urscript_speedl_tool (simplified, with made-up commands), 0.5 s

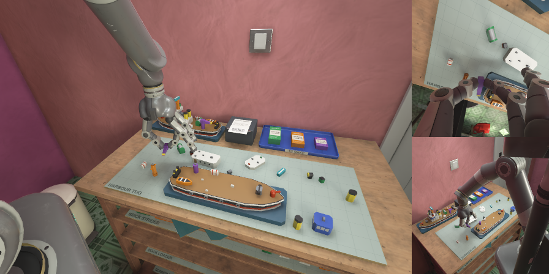R -159 383 584, 2 100 0, 100 -2 0, 8, tips 0 -16 175, 30 96 176, 0 16 177, -30 97 176. Base. Camera 505, -3 53 85, 100 5 0

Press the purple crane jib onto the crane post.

speedl(in_tool([-0.043, 0.070, -0.019, -0.01, -0.04, 1.24]), a=5)
rq_move(255)
set_thumb([0.000, 0.000, 0.000])
set_index([0.000, 0.000, 0.000])
set_middle([0.000, 0.000, 0.000])
set_ring([0.000, 0.000, 0.000])
set_base([0.000, 0.000, 0.000])
